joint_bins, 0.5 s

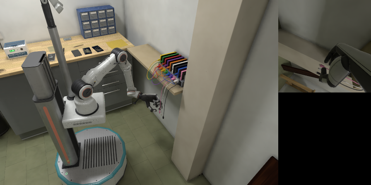R joints -34 62 108 -136 86 64, 631 60 619, 31 -91 -27, 94 33 -2, 10, tips 24 44 155, 25 89 157, 9 62 106, -14 58 94, -31 56 84. Torso joints 392. Base. Camera 271 -1059 1728, 13 78 -61, 98 -18 -1

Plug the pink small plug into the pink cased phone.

137 127 129 120 124 127 19 128 128 128 128 128 128 128 128 128 128 128 128 128 128 128 128 128 128 128
